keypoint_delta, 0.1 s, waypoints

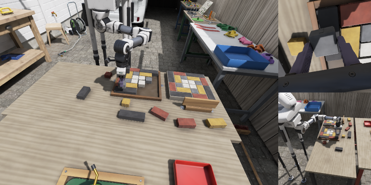R -75 501 635, -2 100 0, 2 0 100, 49. Base. Camera 1405, 4 68 74, 100 -6 0

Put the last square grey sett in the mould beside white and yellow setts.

R596505535502501510501500490 B500500500
